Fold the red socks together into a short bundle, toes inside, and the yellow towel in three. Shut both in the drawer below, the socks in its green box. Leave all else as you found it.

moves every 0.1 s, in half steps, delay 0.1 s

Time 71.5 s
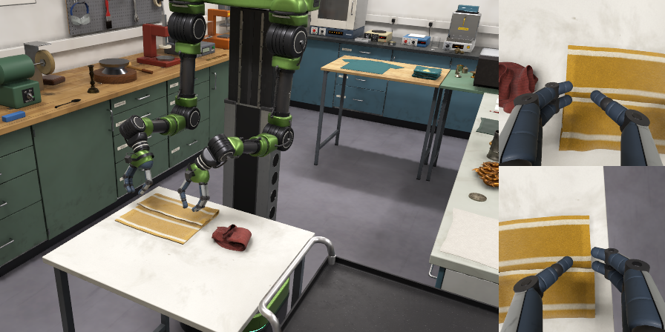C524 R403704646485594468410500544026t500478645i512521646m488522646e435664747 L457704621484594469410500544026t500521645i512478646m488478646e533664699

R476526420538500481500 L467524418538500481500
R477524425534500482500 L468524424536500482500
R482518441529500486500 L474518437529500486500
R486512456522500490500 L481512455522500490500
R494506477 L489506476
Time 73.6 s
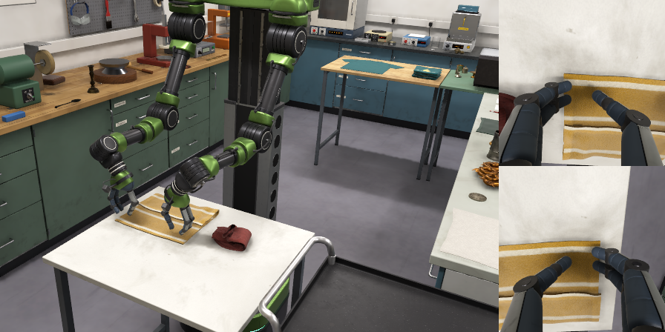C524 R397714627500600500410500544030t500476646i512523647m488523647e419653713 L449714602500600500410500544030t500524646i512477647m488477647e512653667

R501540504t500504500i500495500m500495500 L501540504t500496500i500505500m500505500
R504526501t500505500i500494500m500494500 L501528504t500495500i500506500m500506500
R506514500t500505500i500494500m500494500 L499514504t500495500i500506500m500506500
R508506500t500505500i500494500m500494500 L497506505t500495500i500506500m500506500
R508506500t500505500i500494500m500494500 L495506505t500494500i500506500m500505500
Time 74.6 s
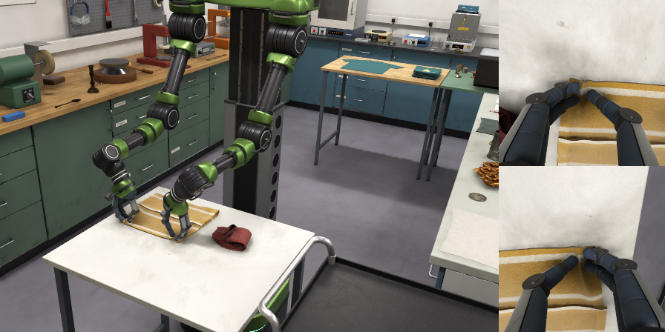C524 R399721627500600500410500544006t500486646i512509647m488510647e419652712 L447721603499600500410500544008t500515646i512490647m488489647e511652666

R508506500t500501499i500494500m500495500 L496506507i500505500m500505500
R508506500i500493499m500494499 L496506507i500505500m500504500
R508506500t500504499i500497499m500498499 L495506505i500505500m500504501
Rt500515494i500491495m500492496 L497506505m500504501
Rt500524488i500484491m500485492 Lm500504501
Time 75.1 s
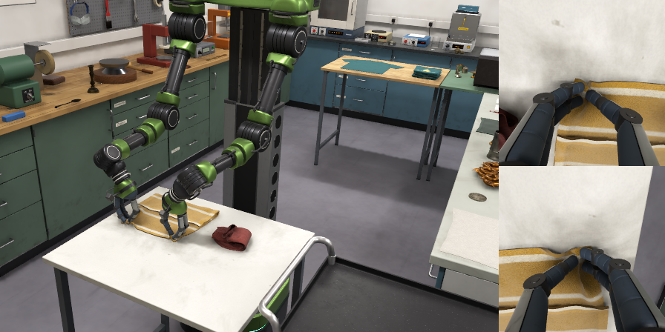C524 R400721626500600500410500544002t500487646i512505647m488506647e419652712 L446721604499600499410500544002t500515645i512496647m488496646e511652667

Rt500530483i500478488m500479489 Lt500490496i500508496m500506497
Lt500479491i500516492m500512493
Rt500528484 Lt500472485i500521488m500518489
hold
hold
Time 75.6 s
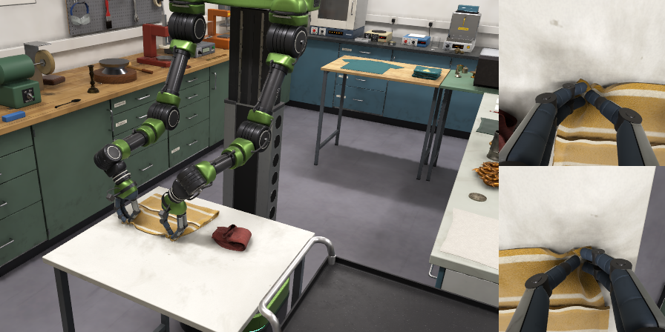C524 R400721626500600500410500544000t500490645i512505647m488506646e420652712 L446721604499600500410500544000t500513645i512500646m488499645e511652667

Lm500517490
R501500504498502501500 L504498505498500501500
R502490508493502504500 L507488509492500502500
R504472515486502508500 L510472514485500506500
R505450526477500513500 L516450520476500511500
R510436535469500515500 L520436528469500515500
R514432542464500518500 L524432535464500518500
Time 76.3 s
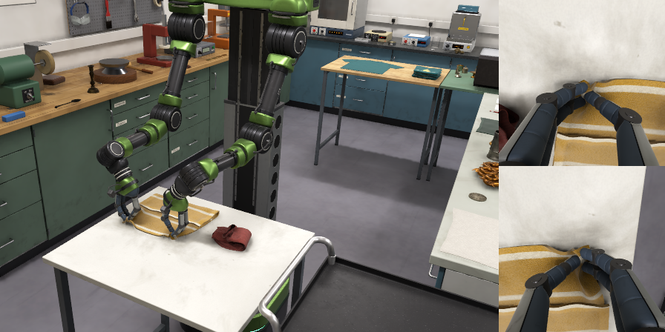C524 R400718627497600493410500545000t500490645i512505647m488506646e422656718 L447718605497600493410500544000t500512644i512500646m488500645e514656672

R519438545460500519500 L526438541460500519500
R521444546460500519500 L525444545460500519500
R524450549460500519500 L525452547460500519500
R525454551460500519500 L526454549460500519500
R527460553460500519500 L527460553460500521500
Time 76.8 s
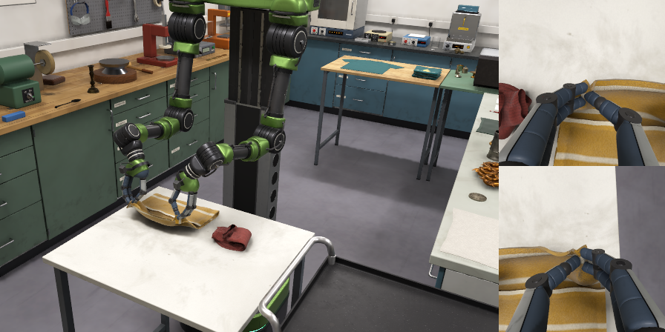C524 R404706635484593467410500544000t500490645i512505647m488506646e432663740 L451706612484593467410500544000t500512644i512500646m488500645e527663692

R528466555460500521500 L528466555460502521500
R528474555460500521500 L528474557460504521500
R528482555460500519500 L528482555460508521500
R528490555460500519500 L528490555460510521500
R528498555460500519500 L528498555460512521500
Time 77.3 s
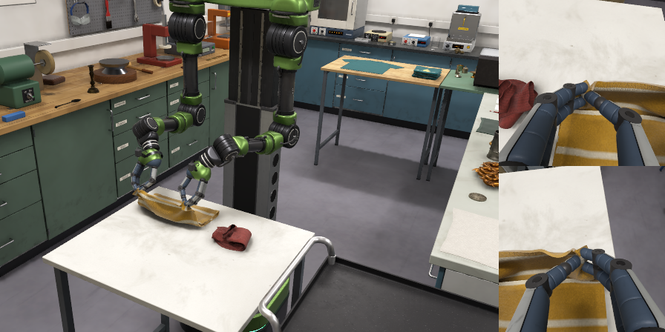C524 R409699645472578443410500544000t500490645i512505647m488506646e443664764 L456699622471577444411500546000t500512644i512500646m488500645e543664712

R528502555462500519500 L527502553462512521500
R525506553462500519500 L529508552464510520500
R526512555464500518500i500478488 L530512554466510520500
R529520560464500518500 L533520559465512522500
R533528566462500519500 L535528565465514524500
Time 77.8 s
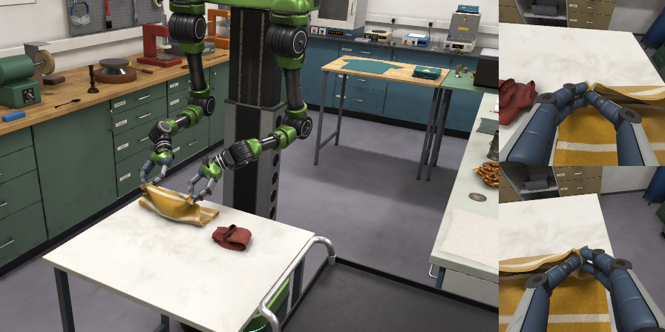C524 R414699655464556425410500544000t500491645i512506647m488506646e451659784 L461699632456556430415500553000t500512644i512500646m488500645e556660727

R534534570462500519500 L537534567465514524500
R531534566464500518500 L536534563467512524500
R524530558469502517500 L531530552470510521500
R514522544477502513500t500523487i500482490m500483491 L523522539477506515500t500479489i500515491m500514492
R507516531t500508495i500496496m500498497 L517512524486500508500t500493496i500499497m500499498
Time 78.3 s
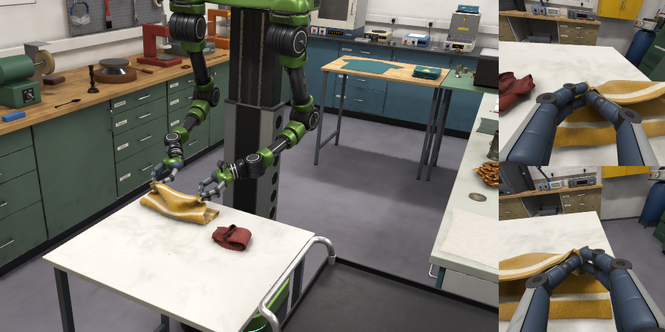C524 R420704668459531414410501544000t500491645i512506647m488506646e454653797 L467705645442531425421499561000t500512644i512500646m488500645e564654738

R500508521t500489500i500514499m500514500 L514506513493494504500t500509501i500481501m500481501
R498504515t500482501i500519500m500519501 L512504507498492501500t500515502i500480501m500479501
R497502513t500480502i500520501m500520501 L512504507500490500500t500518502i500476501m500476501
R497502513t500490501i500511501m500511501 L512502507500492500500t500509501i500487500m500487501
R497502513t500497500i500504500m500503500 L510500507500490500500m500495500
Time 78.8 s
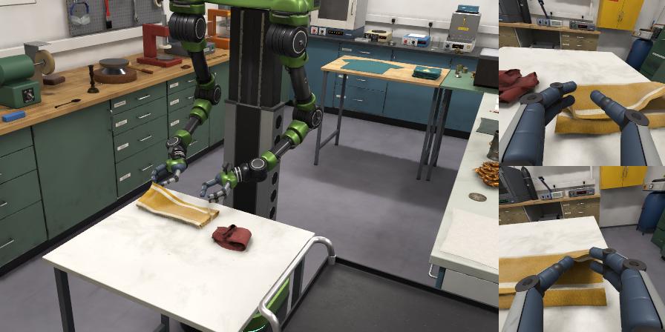C524 R421706673457524413410500544029t500476645i512522647m488522647e456651800 L471707648443524421419500558027t500524645i512481646m488479646e567653739

R500500515 L510498507500490500500i500499500
R500496515504500499500 L511496509502492499500
R501490518507500496500 L514492513507496496500
R504478524517500493500 L516480520514498490500
R511464532523500487500 L520464528523500485500
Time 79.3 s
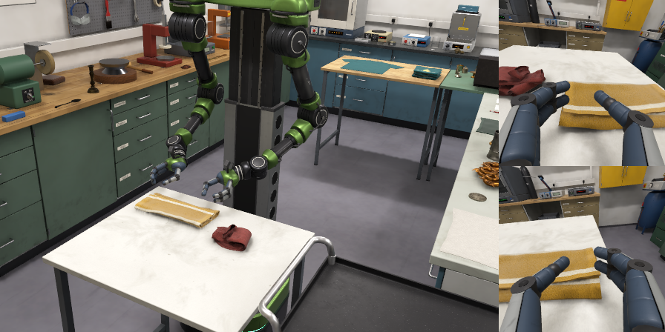C524 R420706676457526413410500544036t500473646i512526647m488526647e459650801 L473706650448526419416500554036t500527645i512474646m488474646e572651738

R511456532533500485500 L519456530530500481500t500509500i500491500m500491500
R509458526536500482500 L515456523535500478500t500517500i500482500m500482500
R505464517538500481500 L510462514537498477500t500524500i500476500m500476500
R501468510538500481500 L507468504537498475500t500526500i500473500m500473500
R498474507535502484500 L506476500531498479500t500526500i500474500m500473500
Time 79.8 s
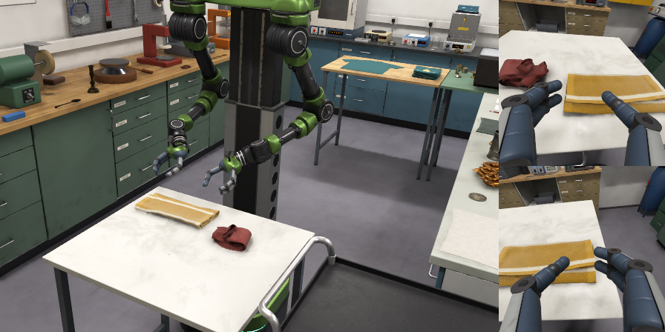C524 R423699681462547421410500544036t500473646i512526647m488526647e464645806 L476699655452547426416500555067t500543646i512459647m488459647e578647742

R497480505527502486500 L504482499526498482500t500519500i500479500m500478500
R499488502518502491500 L504490501518498489500t500513499i500486499
R501494502511500495500 L502494501t500507500
hold
L500498500t500501500i500499500
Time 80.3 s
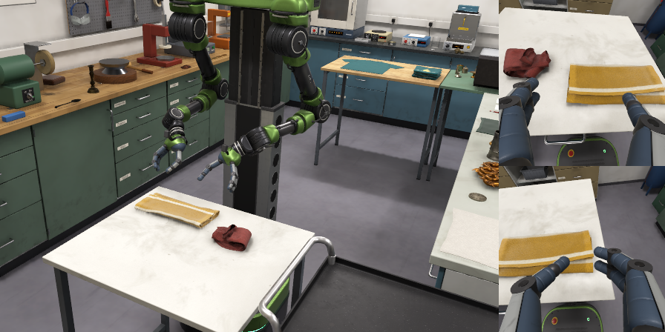C524 R423696683466564431410500544036t500473646i512526647m488526647e464646805 L477696656459564435415500553126t500572645i512429647m488429647e575648743

hold
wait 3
R498500499
L498502499
hold
hold
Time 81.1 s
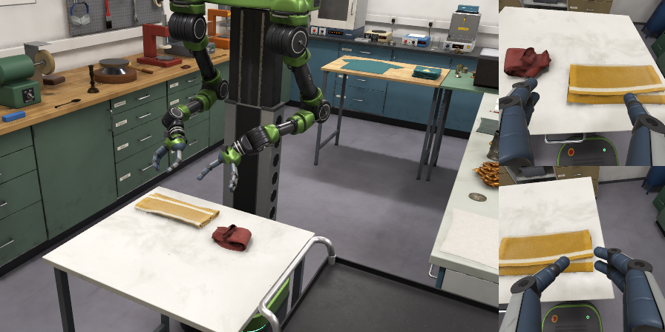C524 R423696682466564431410500544036t500473646i512526647m488526647e464646805 L477696656459564435415500553126t500573646i512428646m488428647e575648743

hold
hold
B498503500
B490512500
R502500499 B480525500
L509498502500500500500 B471536501
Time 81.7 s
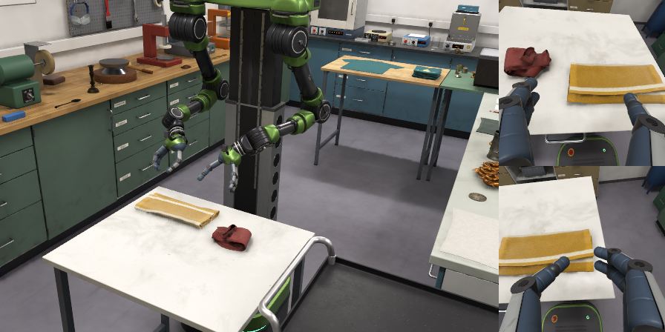C524 R424696683467565431410500544036t500473646i512526647m488526647e466646805 L478696656459564435415500553126t500573646i512428646m488428647e577648743

B467542501
B466543501
B469539500
B477529500
B488516500
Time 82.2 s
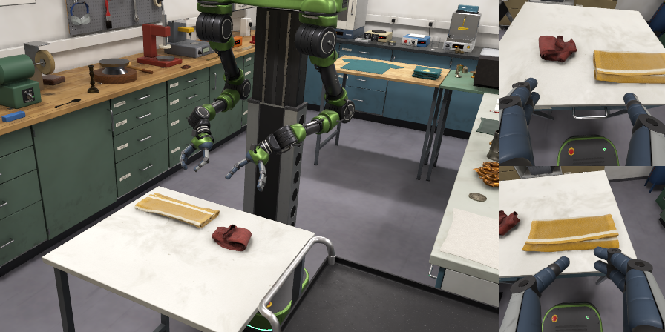C524 R452695688466564431410499544036t500473646i512526647m488526647e491646810 L506696662459564435415500553126t500573646i512428646m488428647e603648748

hold
hold
hold
hold
hold
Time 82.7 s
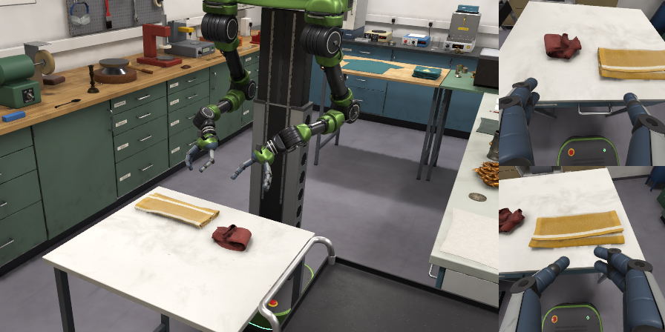C524 R454696688467565431410500544036t500473646i512526647m488526647e496647811 L508696662459564435415500553126t500573646i512428646m488428647e608648749

hold
hold
hold
hold
R510512497505490505500t500501500i500499500 L494500485504494501500
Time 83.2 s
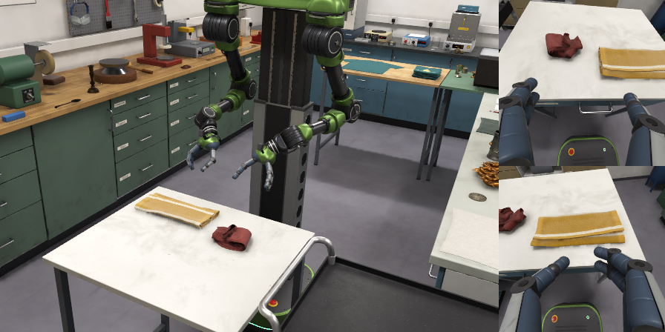C524 R456696689466564431410500544036t500473646i512526647m488526647e496646811 L510696662459564435415500553126t500573646i512428646m488428647e608648749

R528522496512480513500t500504499i500497499m500497499 L492500471511486503500
R555538497521464525500t500501500i500499500m500499500 L489500451520476505500
R575552500528450534500t500504499i500496499m500496499 L487498437527470507500
R587564501533440543500t500500501i500500501m500500501 L481496422534462509500
R592570502533434551500 L479496415538458510500
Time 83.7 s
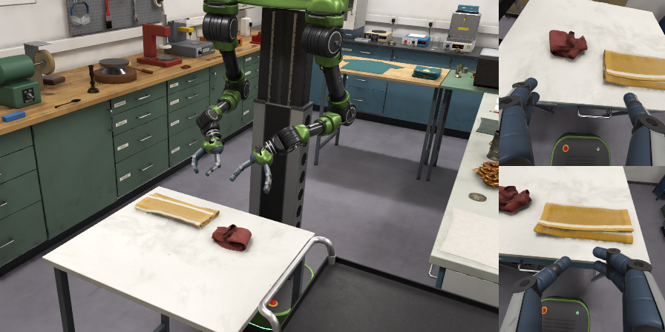C524 R463701689470567432405486528031t500475645i512524646m488524646e487648813 L509696656464569437410494544126t500573646i512428646m488428647e602652747

R595574499528432557500i500501500m500501500 L477496407542454511500
R596578494525432562500t500499500 L478494404545452513500
R597584490520434565500 L479494402547450512500
R595588484515436570500 L481494401547448512500
R592592479508440575500 L481494401549448511500
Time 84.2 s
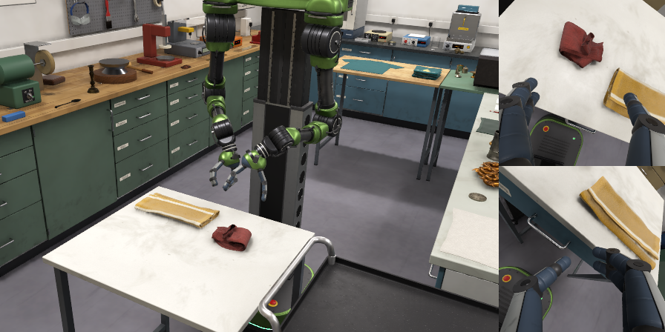C524 R481716688474570433417449479032t500475646i512524646m488524646e461654804 L504696638476583450403478510126t500573646i512428646m488428647e586661733

R588594472504446576500 L482494403549446513500
R570592462500458577500 L480496406549444513500
R549586453497470571500 L481498408551444511500
R523568448495482551500 L481506414550444509500
R500552446498492530500 L481514422552448507500
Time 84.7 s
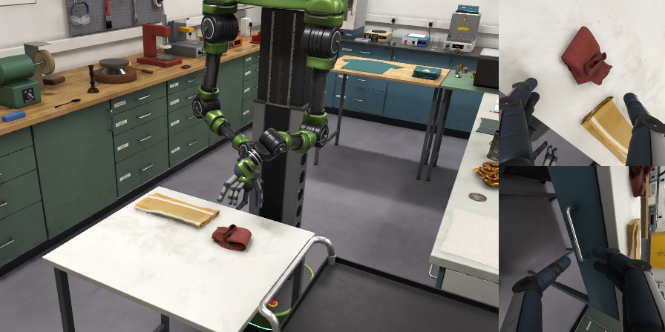C524 R497735681465556425464418456032t500475646i512524646m488524646e457662778 L500696619483595474410474466126t500573646i512428646m488428647e570665712

R483542447 L480522435549452505500
R476536449 L481526447546458502500
R477532453 L484526463537464500500
R479526460 L489522474529472498500
R487516475 L494514485
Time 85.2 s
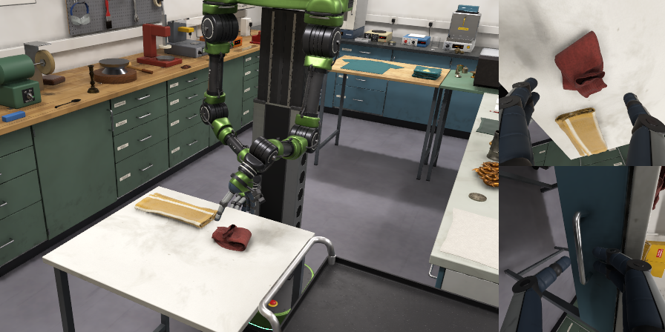C524 R495744670460550423477413455032t500475646i512524646m488524646e466664768 L497700606484599502427490432126t500573646i512428646m488428647e559662692

L498506494508492500500
hold
R501500502
hold
hold
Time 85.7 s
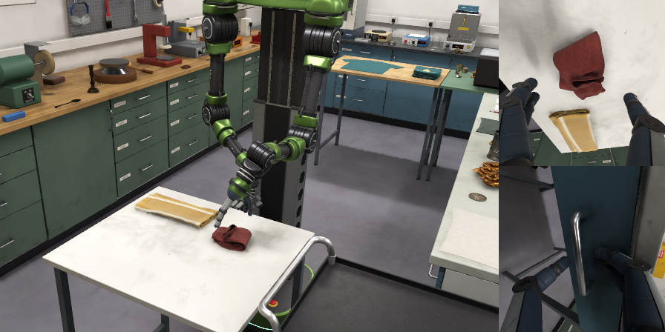C524 R493746667460550423477414455032t500475646i512524646m488524646e468664766 L496702604484598508432495427126t500573646i512428646m488428647e557661688

hold
hold
L501498504
R501498504
hold
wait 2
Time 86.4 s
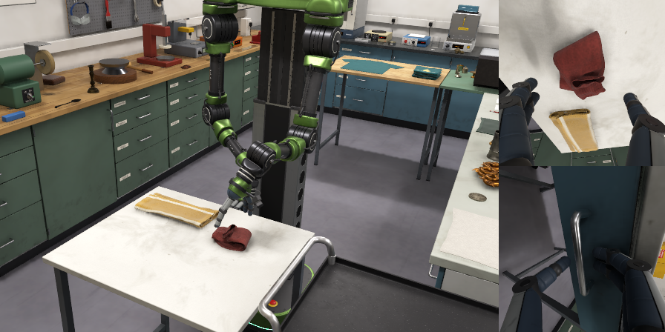C524 R493746667460550423477414455032t500475646i512524646m488524646e468664766 L496702604484598508432495427126t500573646i512428646m488428647e557661688

Rt500505500i500497501m500497501 L501514502
Rt500506500i500496501m500496501 L499530502
Ri500495500m500495500 L499550502
Rt500506500i500494500m500494500 L499562502
Rt500506500i500494500m500494500 L498568501
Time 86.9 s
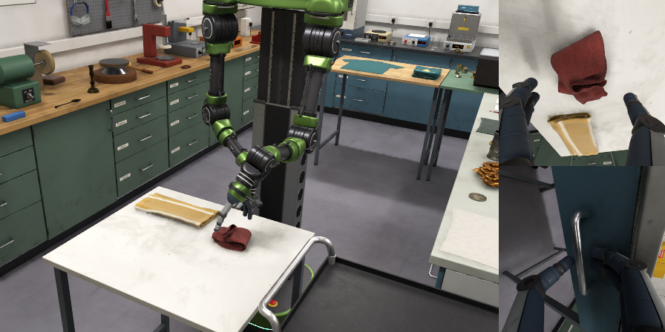C524 R493746667460550423477414455022t500480646i512520647m488520647e468664766 L496707605484598508432495427126t500573646i512428646m488428647e557661688

Rt500506500i500494500m500494500 L498568501
Rt500506500i500494500m500494500 L498562501
Rt500506500i500494500m500494500 L499552502
Rt500506500i500494500m500494500 L499534502
Rt500506500i500494500m500494500
